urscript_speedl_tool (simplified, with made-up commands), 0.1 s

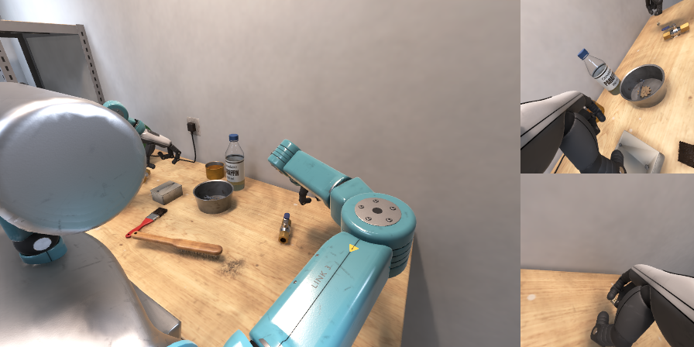R 164 408 615, 2 98 22, 97 -8 23, 13, tips 17 27 106, 17 67 108, 7 43 74. L -337 363 776, 0 100 0, -84 0 -54, 36, tips 15 -12 112, 15 -82 113, 6 -44 74. Camera 501, 0 45 89, 100 0 0

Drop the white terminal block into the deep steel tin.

right: speedl(in_tool([-0.105, 0.164, -0.005, -0.01, -0.02, 0.70]), a=5)
right: rq_move(219)
right: set_thumb([0.000, 0.000, 0.000])
right: set_index([0.000, 0.000, 0.000])
right: set_middle([0.000, 0.000, 0.000])
left: speedl(in_tool([0.000, 0.000, 0.000, 0.00, 0.00, 0.00]), a=5)
left: rq_move(160)
left: set_thumb([0.000, 0.000, 0.000])
left: set_index([0.000, 0.000, 0.000])
left: set_middle([0.000, 0.000, 0.000])
